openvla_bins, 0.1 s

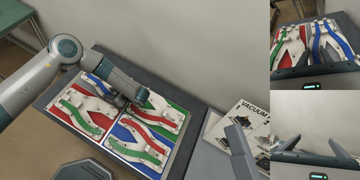R 218 79 257, -1 -85 53, 93 18 31, 128. L -149 16 862, -67 -4 75, 55 -70 45, 48. Base. Camera 803, 13 -46 -88

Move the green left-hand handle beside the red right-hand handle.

128 128 128 128 128 128 255 127 128 121 128 128 128 95 128 128 128
